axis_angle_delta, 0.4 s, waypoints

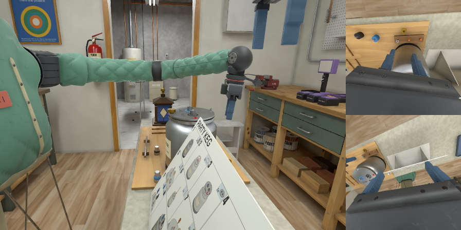R 766 -121 1223, 0 0 -100, 0 -100 0, 110. L 799 231 985, -10 1 -100, -16 -99 0, 43. Base. Camera 598 -499 1189, -2 96 -27, 100 2 1

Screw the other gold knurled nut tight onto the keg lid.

right position: 0.0 0.0 0.0; rotation: 0.71 -0.70 -0.08 0.1
left position: 1.6 0.3 -16.6; rotation: 0.03 0.14 0.99 16.2
base: 0.0 0.0 0.0
